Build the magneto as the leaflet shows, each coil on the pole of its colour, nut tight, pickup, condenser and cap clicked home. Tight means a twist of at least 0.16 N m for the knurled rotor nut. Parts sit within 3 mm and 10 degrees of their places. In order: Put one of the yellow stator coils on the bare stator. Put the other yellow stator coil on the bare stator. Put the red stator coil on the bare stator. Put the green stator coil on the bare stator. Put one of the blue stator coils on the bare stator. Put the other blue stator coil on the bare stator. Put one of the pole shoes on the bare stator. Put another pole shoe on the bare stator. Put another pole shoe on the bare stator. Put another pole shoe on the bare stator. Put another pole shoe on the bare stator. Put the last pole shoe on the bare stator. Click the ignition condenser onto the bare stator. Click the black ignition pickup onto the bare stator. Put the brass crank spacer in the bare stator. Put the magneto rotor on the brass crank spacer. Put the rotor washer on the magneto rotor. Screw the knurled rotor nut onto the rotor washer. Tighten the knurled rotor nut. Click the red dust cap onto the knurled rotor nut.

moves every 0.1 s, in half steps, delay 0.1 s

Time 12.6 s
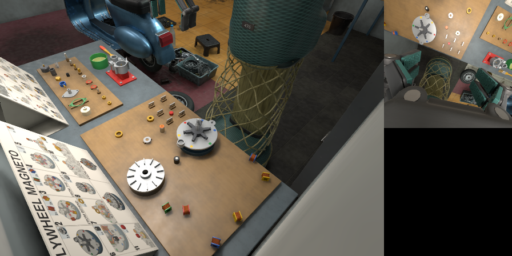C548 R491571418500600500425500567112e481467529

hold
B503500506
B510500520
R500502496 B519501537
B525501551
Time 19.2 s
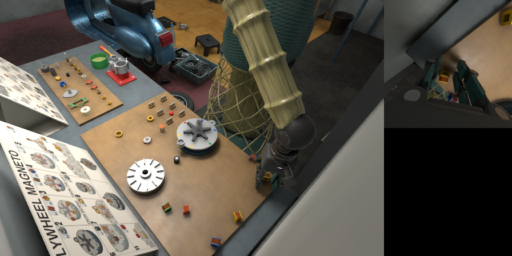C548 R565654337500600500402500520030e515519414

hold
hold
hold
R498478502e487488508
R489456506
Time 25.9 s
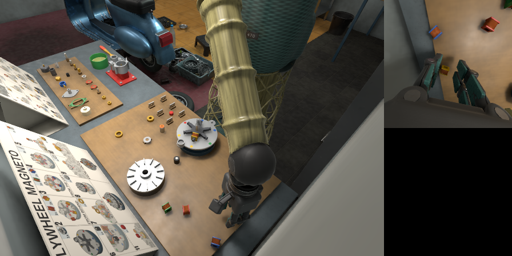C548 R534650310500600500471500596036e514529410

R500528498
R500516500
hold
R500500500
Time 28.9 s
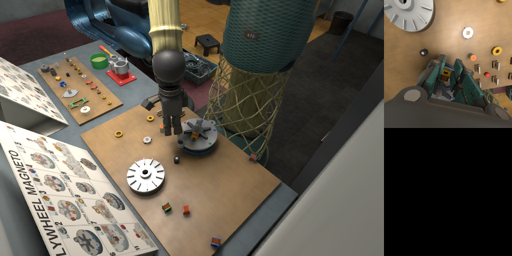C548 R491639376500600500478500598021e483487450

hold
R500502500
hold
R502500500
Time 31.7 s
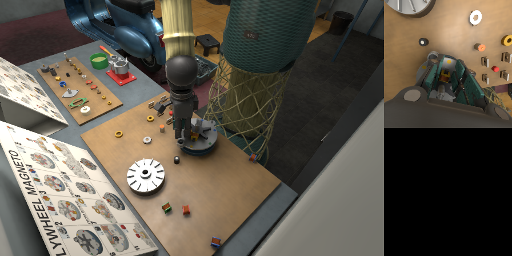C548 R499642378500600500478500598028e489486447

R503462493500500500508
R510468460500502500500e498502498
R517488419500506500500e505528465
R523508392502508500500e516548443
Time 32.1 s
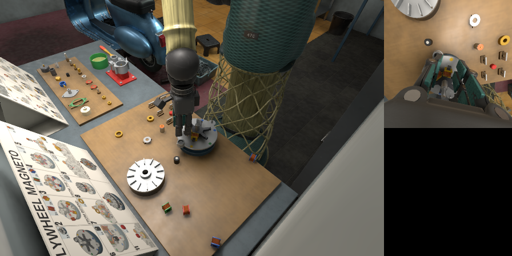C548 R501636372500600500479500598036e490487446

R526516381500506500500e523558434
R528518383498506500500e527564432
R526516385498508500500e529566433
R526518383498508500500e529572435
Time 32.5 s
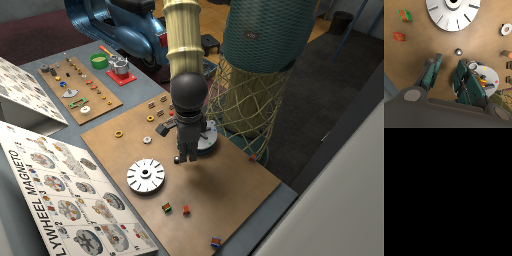C548 R505639347500600501485499599036e495501431

R528520383498508500500e531578437
R525518391498508500500
R521516408498506500500
R514520441
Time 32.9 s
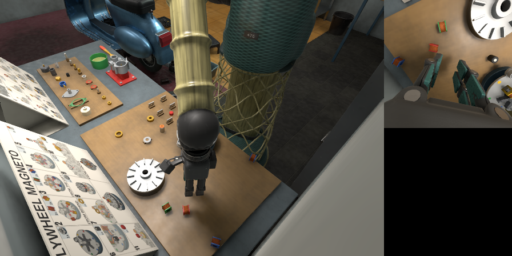C548 R510643322500600501491499600036e501517418

R507524475
R501516494
hold
hold
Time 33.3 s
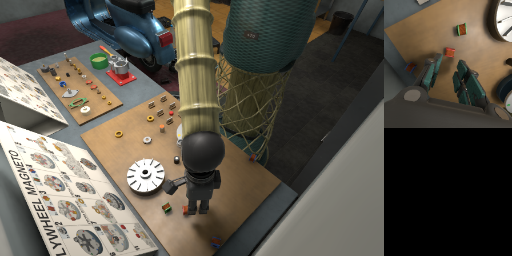C548 R511647317500600501491499600036e502522416

R500512500498492500500
R500524500498484500500
R500530500500488500500
R500528498
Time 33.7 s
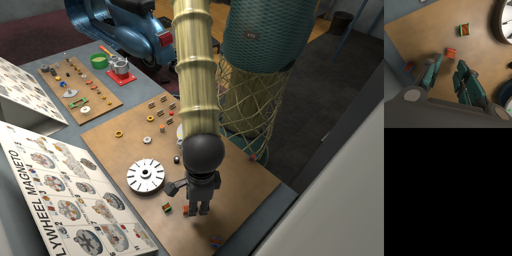C548 R511650317500600500484500599036e502524415

R502516500
hold
R500500500
R500500500500500500464
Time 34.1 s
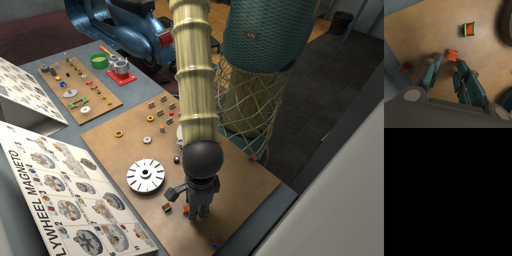C548 R512653317500600500484500599036e502526414

hold
hold
hold
hold
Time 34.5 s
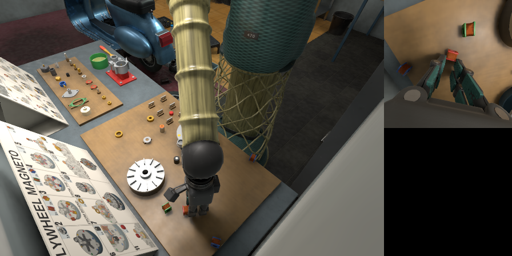C548 R512653317500600500484500599021e502526414

hold
R500478500
R499456506500494500500e488472516
R491444538500472500500e467446535
R484446575500446500500e447428554
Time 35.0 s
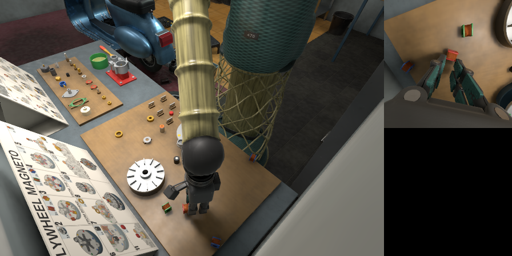C548 R511647318500600500479500598021e499519418

R478458604500426500500e429424567
R476472619502414500500e417436572
R475478623502408502500e410446575
R473480625504406501500
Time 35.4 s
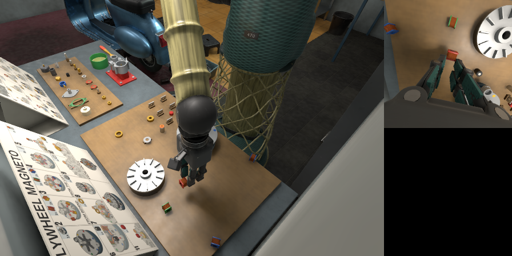C548 R506639344500600498424501564021e482504434

R475480625504406499500
R475480625502408500500e409472588
R475480625502408502500e410478592
R476480627504406501500e410486594
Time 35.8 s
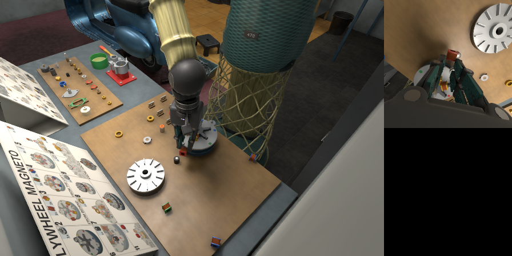C548 R502635367500600498400500509021e464497453

R475480625504408501500e413492597
R476484617502412500500e417500597
R481508594502430500500e437514566
R487534566502450502500e458522530
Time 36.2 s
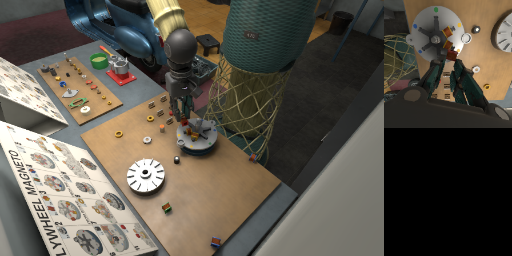C548 R497631393500600498416500445021e447496472

R495544533502474502500e480522499
R497538508502492500500e496516484
R500524502e502510486
R502512502e501506492
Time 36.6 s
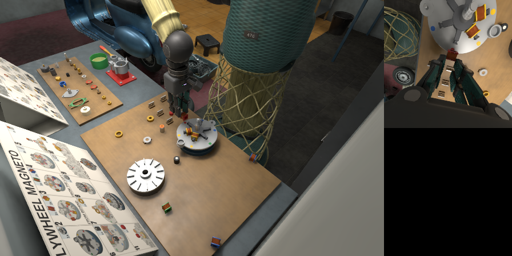C548 R496639399500600500427500432021e445500471

hold
R500502500
hold
hold
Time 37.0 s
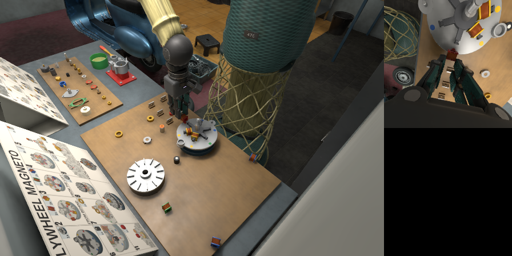C548 R496641399500600500426500432021e445500471

hold
R505504493
R510508488
R512510484
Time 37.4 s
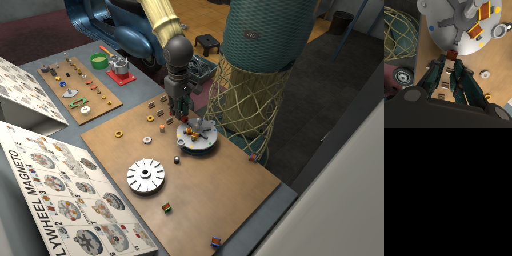C548 R497641398500600500426500432021e446501469

R512508486
R512508488
R512508488
R516508484
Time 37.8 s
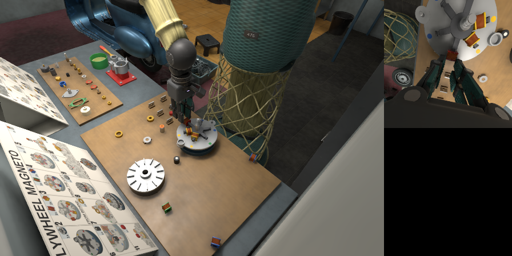C548 R499641395501600499426500432021e447501466

R520506481
R519506479e513508476
R518506481e511508480
Re508506487
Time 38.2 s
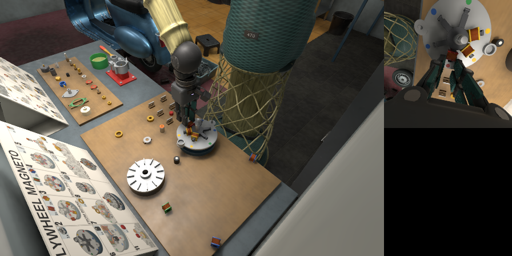C548 R503642391500600500426500432021e450502462

hold
hold
R502502498500500500510
R502500500500500500507
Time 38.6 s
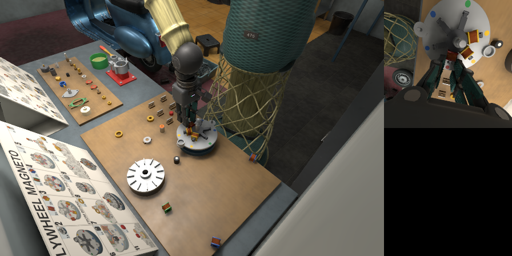C548 R503642391500600500426500432026e450502462

hold
hold
hold
hold
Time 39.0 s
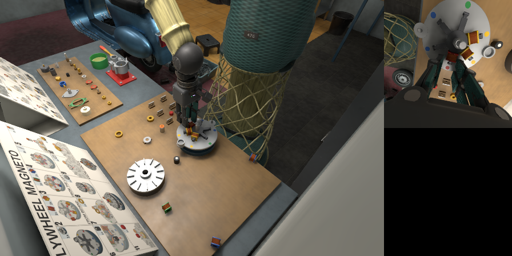C548 R503642391500600500426500432028e450502462

R500500500
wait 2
R500480500
R499456496
R499428482e494478531
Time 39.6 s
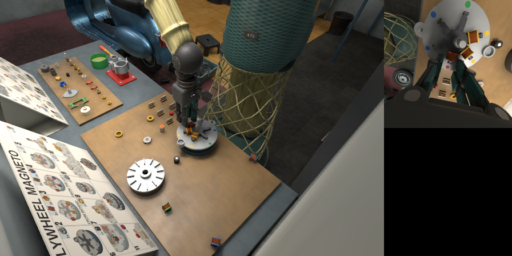C548 R503639391500600500426500432028e450500464

R499414462500500500508e495482525
R495442424500502500500e507502489
R491484394e517528449
R491518380502502502500e522546426
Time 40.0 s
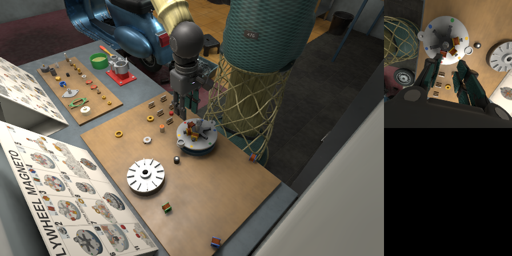C548 R502625380500600500426500433036e451500462

R491530380500504500500e525554420
R490534384e527558421
R490534384498502500500e529562423
R491536382498502502500e534566424
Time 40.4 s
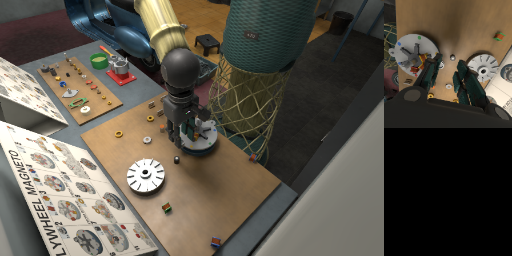C548 R499631354501600501425501434036e457513445

R491538382498504502500e536570426
R491536382e540574428
R492534384496502501500e545576431
R491534392496502501500e548576437
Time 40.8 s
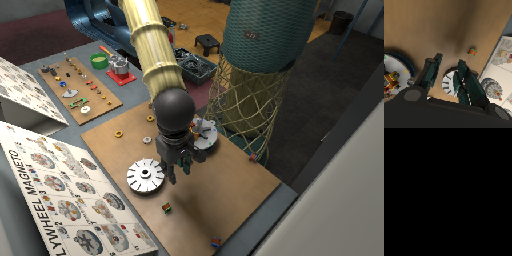C548 R496639325500600501423501436036e465530429

R493532408e545570445
R495530440496502503500e531552463
R498528474
R499518492
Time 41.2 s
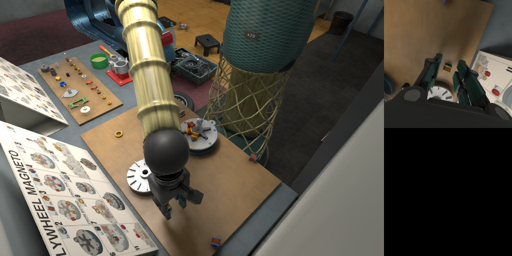C548 R495645312500600501422501437036e472542420

R502506498498500500500
R502502500
hold
hold
